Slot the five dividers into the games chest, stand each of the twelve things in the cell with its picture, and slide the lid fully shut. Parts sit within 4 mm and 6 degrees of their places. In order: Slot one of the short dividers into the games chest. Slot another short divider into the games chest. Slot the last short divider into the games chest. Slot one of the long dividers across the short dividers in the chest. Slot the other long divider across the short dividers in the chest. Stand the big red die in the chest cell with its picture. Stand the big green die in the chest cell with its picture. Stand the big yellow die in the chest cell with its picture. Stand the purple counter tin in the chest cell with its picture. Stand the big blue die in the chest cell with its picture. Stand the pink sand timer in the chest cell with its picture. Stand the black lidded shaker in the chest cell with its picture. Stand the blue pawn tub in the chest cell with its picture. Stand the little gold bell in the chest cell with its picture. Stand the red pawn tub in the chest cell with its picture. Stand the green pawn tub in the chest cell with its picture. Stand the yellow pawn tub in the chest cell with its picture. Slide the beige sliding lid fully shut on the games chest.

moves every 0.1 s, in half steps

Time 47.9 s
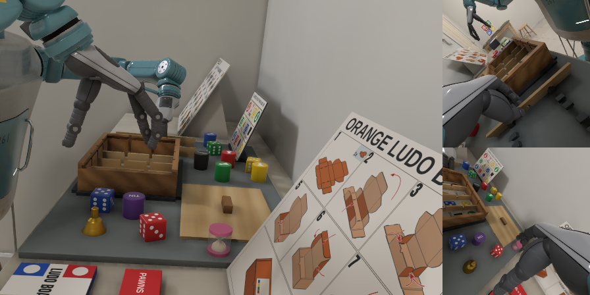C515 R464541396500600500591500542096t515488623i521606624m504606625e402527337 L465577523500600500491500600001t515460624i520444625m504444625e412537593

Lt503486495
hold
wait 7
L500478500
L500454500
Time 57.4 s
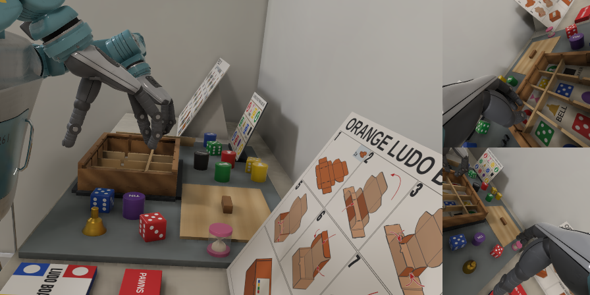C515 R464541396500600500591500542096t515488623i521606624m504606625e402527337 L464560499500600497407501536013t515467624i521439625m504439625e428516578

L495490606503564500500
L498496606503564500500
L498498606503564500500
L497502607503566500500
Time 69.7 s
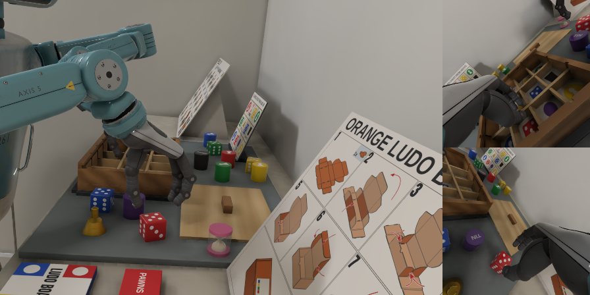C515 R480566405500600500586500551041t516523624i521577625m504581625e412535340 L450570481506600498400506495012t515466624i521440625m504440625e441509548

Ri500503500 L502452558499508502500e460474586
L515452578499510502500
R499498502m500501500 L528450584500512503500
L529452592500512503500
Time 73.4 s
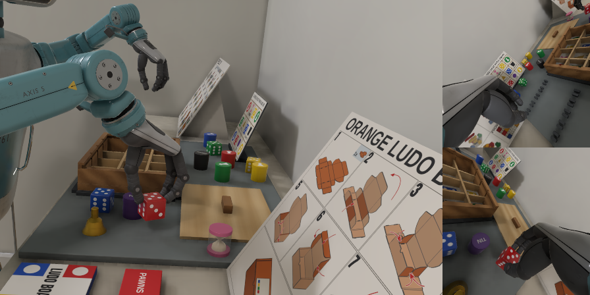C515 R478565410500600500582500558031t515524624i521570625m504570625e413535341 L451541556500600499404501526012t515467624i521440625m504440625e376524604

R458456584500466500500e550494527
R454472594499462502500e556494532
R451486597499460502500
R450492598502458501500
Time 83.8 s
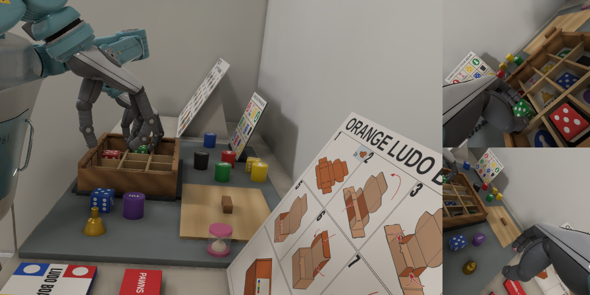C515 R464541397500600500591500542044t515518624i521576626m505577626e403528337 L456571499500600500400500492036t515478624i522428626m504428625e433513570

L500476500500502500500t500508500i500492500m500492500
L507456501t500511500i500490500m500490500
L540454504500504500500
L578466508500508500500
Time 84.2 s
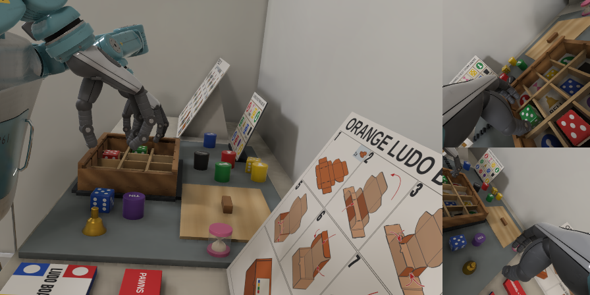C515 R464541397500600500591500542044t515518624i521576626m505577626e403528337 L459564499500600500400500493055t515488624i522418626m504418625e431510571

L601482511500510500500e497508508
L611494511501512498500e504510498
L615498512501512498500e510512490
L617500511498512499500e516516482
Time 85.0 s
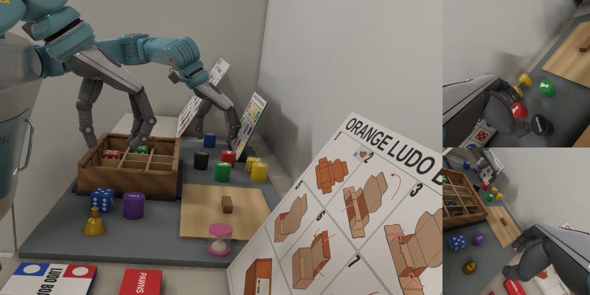C515 R464541397500600500591500542044t515518624i521576626m505577626e403528337 L505561504499600500400499510058t515490624i522417626m504417625e437516565

L615500510500512497500e530512440
L609504507500510497500
L582514506500508497500
L549526503
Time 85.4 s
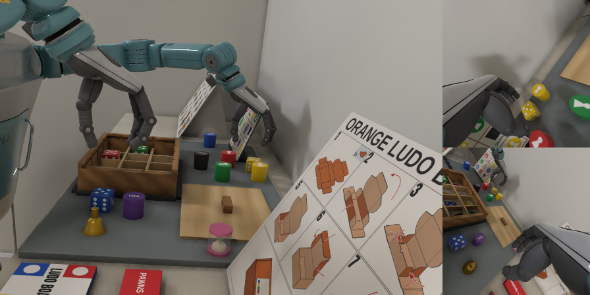C515 R464541397500600500591500542044t515518624i521576626m505577626e403528337 L527562506499600500401499517058t515490624i522417626m504417625e443520551

R500500500 L522526502
L507518498
hold
L500502500500502500500
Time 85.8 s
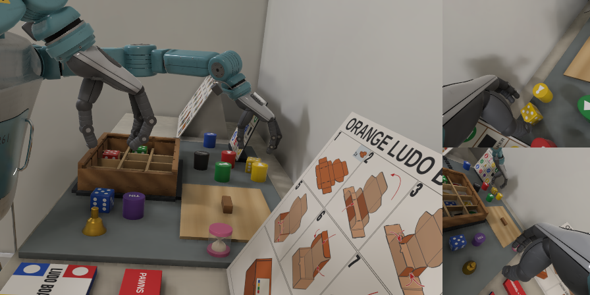C515 R464541397500600500591500542044t515518624i521576626m505577626e403528337 L529566506500600500402500517058t515490624i522417626m504417625e444522549

L500500500
L500500500500500500500
hold
hold
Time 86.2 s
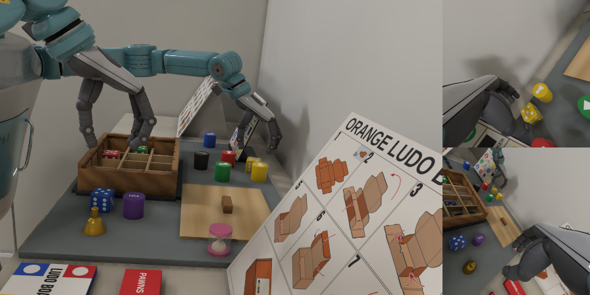C515 R464541397500600500591500542044t515518624i521576626m505577626e403528337 L529566506500600500402500518058t515490624i522417626m504417625e444522549

L500516497t500493500i499505500m500506500
L500532497t500487500i499511500m500511500
L500538497t500487500i500512500m500512500
L500532500t500489500i500511500m500511500
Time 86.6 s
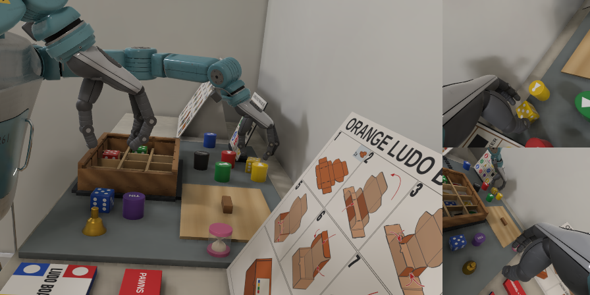C515 R465541397500600500591500542044t515518624i521576626m505577626e403528337 L529571505500600500402500518038t515480624i521426626m504427625e444525549

L500520500t501497499i500503499m500501499
Lt501491498i500506498m500503499
Lt502484496i500510497m501505498
Lt501483496i500511498
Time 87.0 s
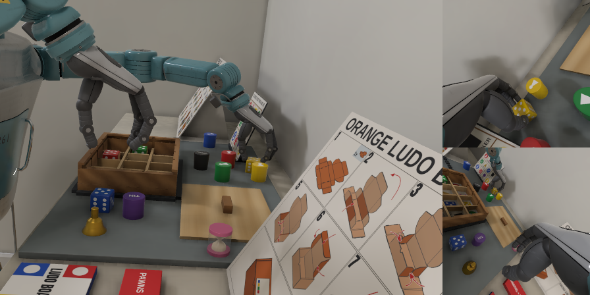C515 R464541397500600500591500542044t515518624i521576626m505577626e403528337 L529574506500600500402500518031t515476624i521430625m504430625e444526549

Lt501483496m500506499
Li499511498
hold
L500498500
L500476500
L500448500
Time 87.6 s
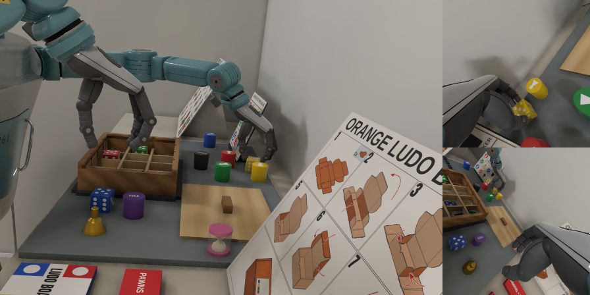C515 R465541397500600500591500542044t515518624i521576626m505577626e403528337 L529572506500600500402500518031t515476624i521430625m504430625e444526549

L500416500
L497400498500504500500e492448491
L477408484500516500500
L451428469500532500500
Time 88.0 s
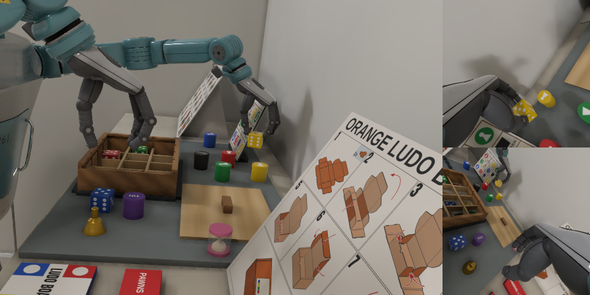C515 R464541397500600500591500542044t515518624i521576626m505577626e403528337 L528554504500600500403500522031t515476624i521430625m504430625e443516548

L428460456500548500500
L414486447500558500500
L406500441500562500500e489510540
L405502440499562502500e489506530
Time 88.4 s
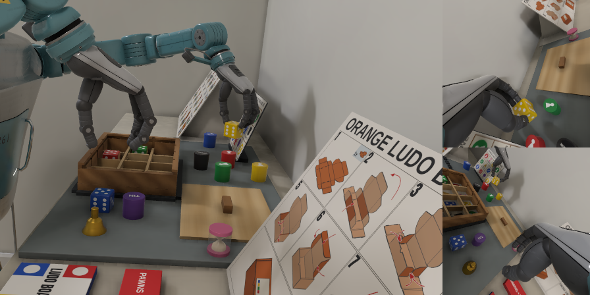C515 R464541397500600500591500542044t515518624i521576626m505577626e403528337 L511549494501600500418501557031t515476624i521430625m504430625e440516557

L403502439500564503500e495510516
L403500439500564503500e499516507
L403504439500564503500e504518498
L406504441499564502500e507516491
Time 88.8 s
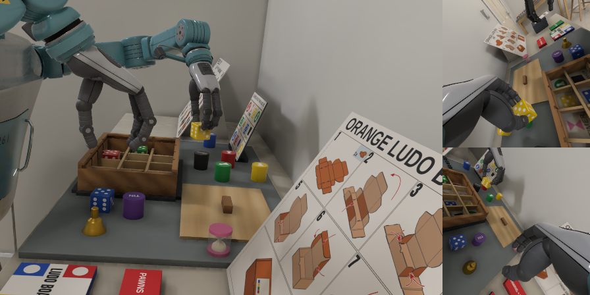C515 R465541397500600500591500542044t515518624i521576626m505577626e403528337 L491549481501600501451500587031t515476624i521430625m504430625e440518559

L406506441499562502500e510516485
L414516444500556503500
L443540462502538501500
L471564482500520500500
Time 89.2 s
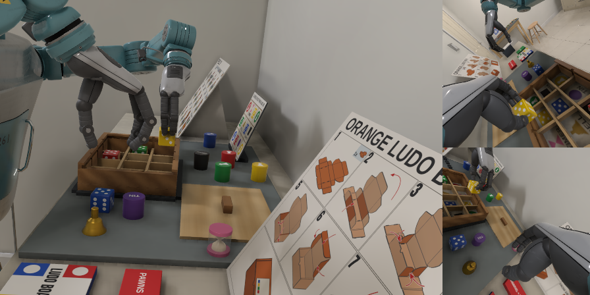C515 R464541397500600500591500542044t515518624i521576626m505577626e403528337 L474553471501600501488499599031t515476624i521430625m504430625e442522556

L491570495499508502500
L498562499
L500552500
L500544500e498516506
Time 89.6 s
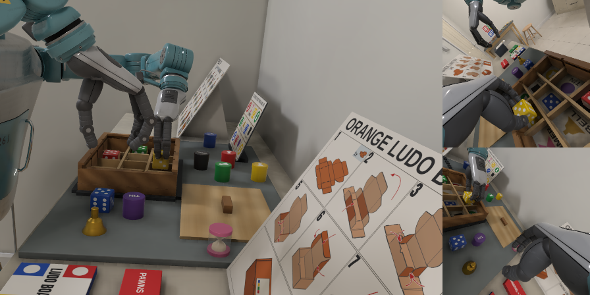C515 R465541397500600500591500542044t515518624i521576626m505577626e403528337 L473566470500600500491500600031t515476624i521430625m504430625e442530557

L500532500
L500520500
L500510500
hold
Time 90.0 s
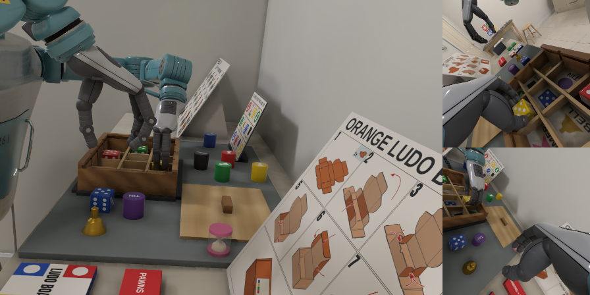C515 R464541397500600500591500542044t515518624i521576626m505577626e403528337 L473571470500600500491500600031t515476624i521430625m504430625e442532557

hold
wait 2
L502502501t500491498i500505499m500503499
L502502501500502500500t500501500i500501500m500501500
Li500499500m500499500
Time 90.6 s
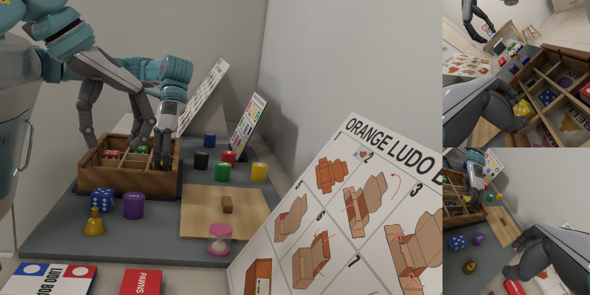C515 R464541397500600500591500542044t515518624i521576626m505577626e403528337 L473571470500600500492500600033t515478624i521430625m504430625e442532557

Lt500501500i500498500m500498500
Lt500501500i500497500m500497500
L500498500t500502500i500497500m500497500
L500480497t500509500i500492500m500492500
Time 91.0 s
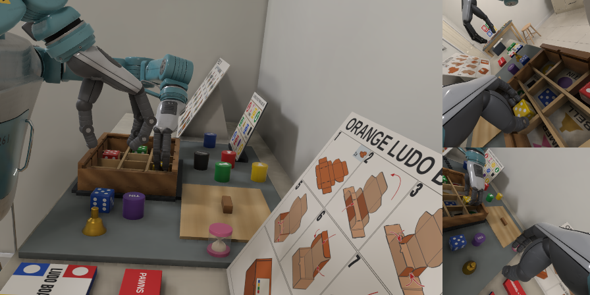C515 R464541397500600500591500542044t515518624i521576626m505577626e403528337 L473571470500600500492500600038t515479624i521426626m504426626e442532557

L499462489t500513500i500488500m500488500
L494462457
L491472421t501506500
L488482399m501498500
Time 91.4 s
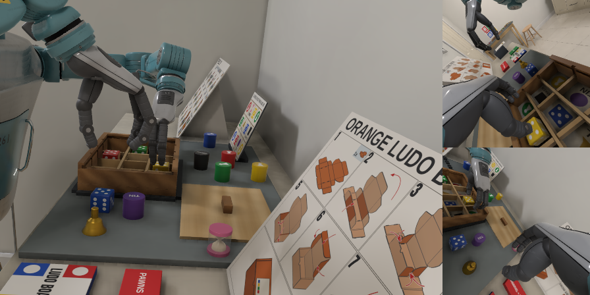C515 R464541397500600500591500542044t515518624i521576626m505577626e403528337 L472564459500600500492500600061t515491624i521415626m503415625e444528550

L488488393e517478408
L486492392498498499500e511478409
L486492395e505480407
L488496399e498474409
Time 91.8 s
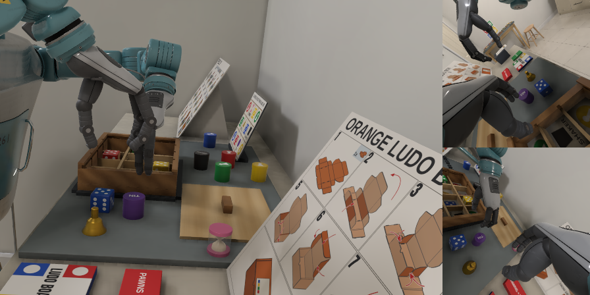C515 R465541397500600500591500542044t515518624i521576626m505577626e403528337 L469562437500600500491500600061t515491624i521415625m504415625e447524530

L489500407e492476414
L490510429
L495518455
L498520480
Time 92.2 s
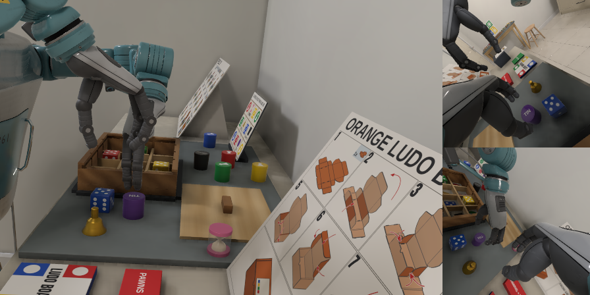C515 R464541397500600500591500542044t515518624i521576626m505577626e403528337 L468564424500600500491500600061t515491624i521415625m504415625e445522516

L499514494
L500508500
hold
hold
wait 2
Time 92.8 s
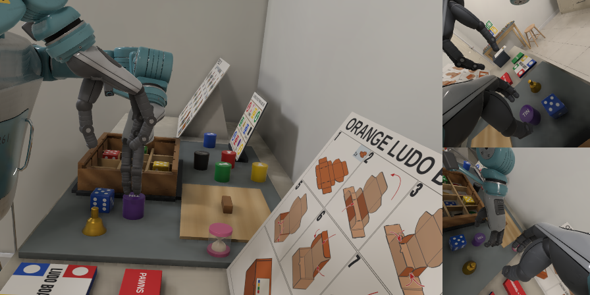C515 R464541397500600500591500542044t515518624i521576626m505577626e403528337 L468566423500600500491500600061t515491624i521415625m504415625e445523515

L497516500t500493500i500505500m500506500
L497532500t500488500i500511500m500511500
L499538502t500487500i500512500m500512500
L500532500t500489500i500512500m500512500
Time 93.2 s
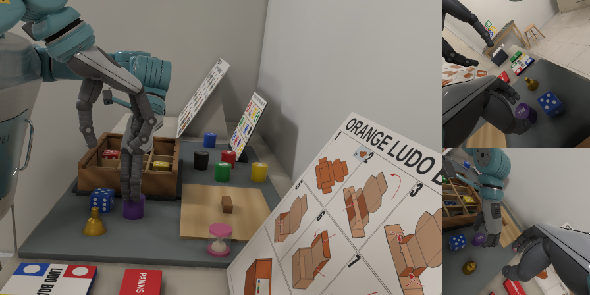C515 R465541397500600500591500542044t515518624i521576626m505577626e403528337 L467571423500600500491500600042t515482624i521424626m504424626e445526516

L500520500t500498500i500502500m500501500
Lt500493499i500505499m500503499
Lt501486497i500508498m500504498
Lt501483496i500511497m500506498
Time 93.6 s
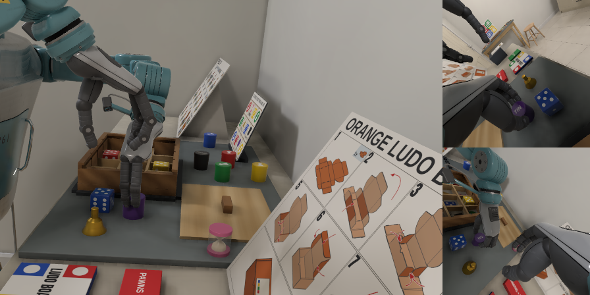C515 R464541397500600500591500542044t515518624i521576626m505577626e403528337 L467574423500600500491500600033t516476624i521430625m504428625e446528516

Lm500506498
Lt501484496i499511497m500508498
Lt501486497i499509498m500507498
Lt500489498i499507499m500506499
hold
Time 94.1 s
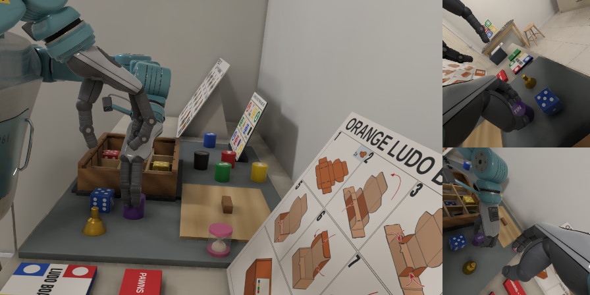C515 R464541397500600500591500542044t515518624i521576626m505577626e403528337 L467574423500600500491500600032t516477624i521430625m504429625e446528516

L500496500
L499474502
L497446508e499466507
L486426527e501452531
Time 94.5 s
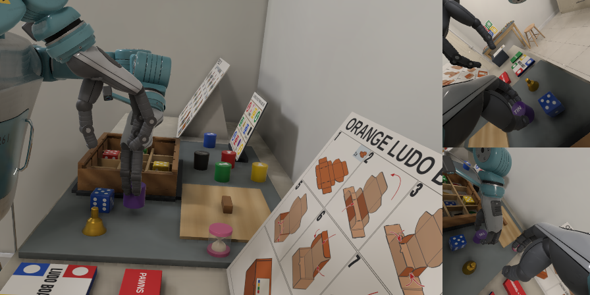C515 R464541397500600500591500542044t515518624i521576626m505577626e403528337 L467566425500600500491500600032t515477624i521431625m504429625e446525516

L471422549
L458438572
L452460587t501486497i500508498
L447482596t501484496i500509498m500506498e492482601
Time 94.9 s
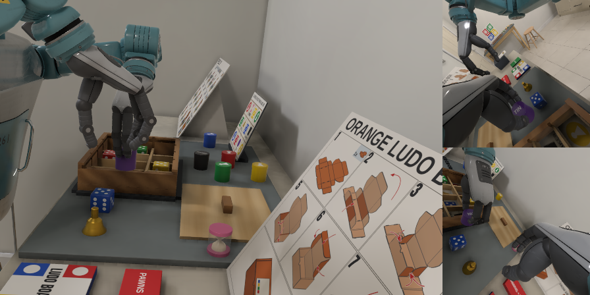C515 R464541397500600500591500542044t515518624i521576626m505577626e403528337 L458555440501600500491501600032t515477624i521431625m504429625e446517532

L446492597t501482495i500510497m500507498e485488603
L445502595e480496596
L449508590t501483496e475502593
L451518584
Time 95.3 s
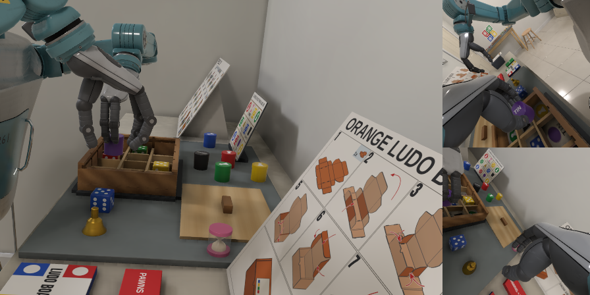C515 R464541397500600500591500542044t515518624i521576626m505577626e403528337 L447555459501600499491501600031t515476624i521431625m504429625e441515553

L457530573
L474544546
L489552520
L498550503
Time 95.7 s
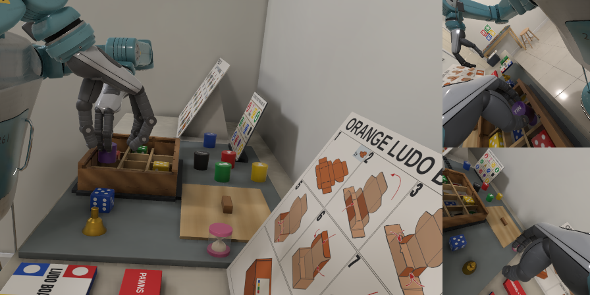C515 R464541397500600500591500542044t515518624i521576626m505577626e403528337 L442564468500600500491500600031t515476624i521431625m504429625e438520563

L500544500502500501500
L500532500
L500522500
hold
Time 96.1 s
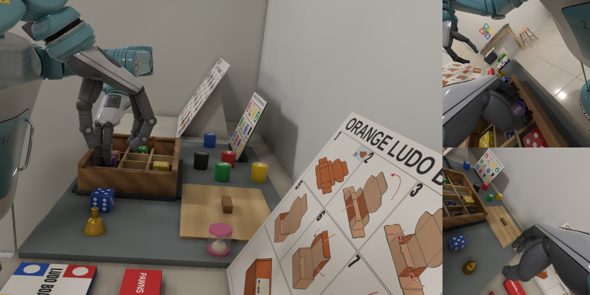C515 R464541397500600500591500542044t515518624i521576626m505577626e403528337 L442571468500600500491500600031t515476624i521431625m504429625e438524564

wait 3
L500500500
hold
hold
Lt500491498i500505499m500504499
L500502500t499500500i500501500m500501500
Lt500501500i500499500m500499500
Lt500501500i500498500m500498500
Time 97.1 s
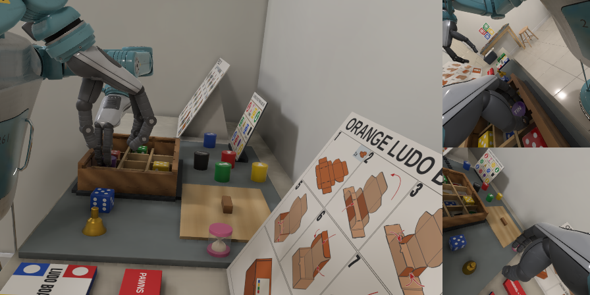C515 R464541397500600500591500542044t515518624i521576626m505577626e403528337 L442571468500600500491500600034t515479624i522430625m503428626e438525563

Lt500501500i500497500m500497500
L500496500t500502500i500497500m500497500
L500480500t500508500i500492500m500492500e498482499
L502464494t500510500i500490500m500491500
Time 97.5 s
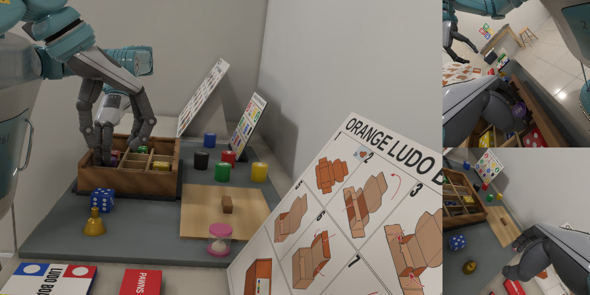C515 R465541397500600500591500542044t515518624i521576626m505577626e403528337 L442569468500600500491500600041t515481624i522426625m503424626e438523563

L509464463500502500500t500509500
L515474433500504500500i500495500
L522484411500504500500
L525488405500506500500m501499500e527490409
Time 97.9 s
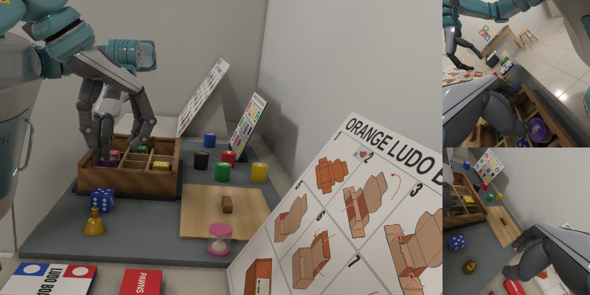C515 R465541397500600500591500542044t515518624i521576626m505577626e403528337 L445563456500600500493500600057t515489624i522417625m503417626e443520551

L526492403498506499500e520492404
L525496405498506499500
L524500409498504499500
L520504417498504499500
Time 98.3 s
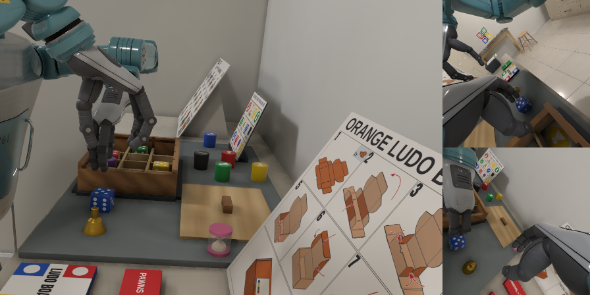C515 R464541397500600500591500542044t515518624i521576626m505577626e403528337 L450562436500600500498500600058t515490624i522417625m504416626e446520531

L517510437
L511518460498502499500
L505520484
L502516497
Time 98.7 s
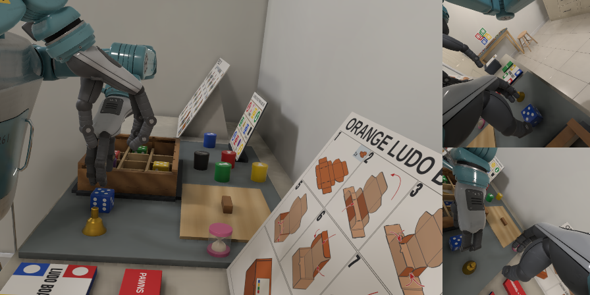C515 R464541397500600500591500542044t515518624i521576626m505577626e403528337 L453565426500600500499500600058t515490624i522417625m504416626e446522522

L500508500
hold
hold
hold
hold
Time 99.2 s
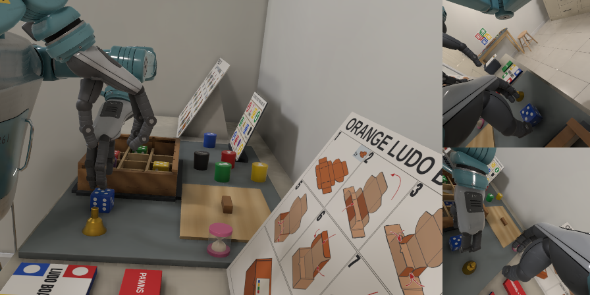C515 R464541397500600500591500542044t515518624i521576626m505577626e403528337 L453566426500600500499500600058t515490624i522417625m504416626e446523522

L499516502t500494500i499506500m500506500
L499532502t500488500i499512500m500512500e502510501
L500538500t500488500i500512500m500512500e502512501
L500532500t500489500i500511500m500511499
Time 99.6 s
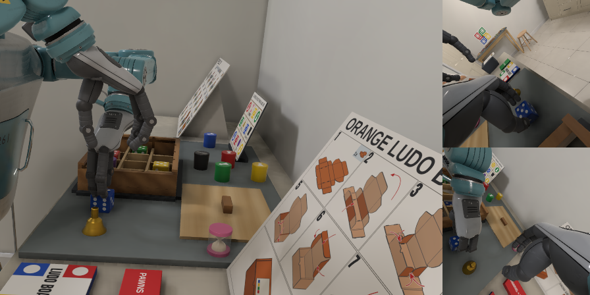C515 R464541397500600500591500542044t515518624i521576626m505577626e403528337 L453572426500600500499500600036t515479624i521428625m504428626e446525522

L500520500t500497500i500504500
Lt500502500i500499500m500501500
Lt501494498i500503499m500501499
Lt501486497i500508498m500503499
